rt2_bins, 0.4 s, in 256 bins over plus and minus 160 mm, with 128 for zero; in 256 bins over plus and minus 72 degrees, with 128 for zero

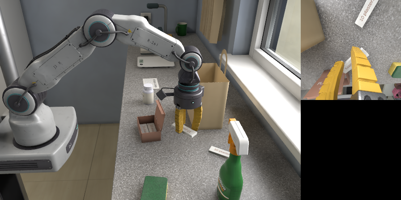R 575 -30 75, 0 0 -100, 18 -98 0, 38. Camera 430 -754 589, 3 87 -49, 100 -4 -1

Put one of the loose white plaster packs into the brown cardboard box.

0 109 139 190 128 128 102 183
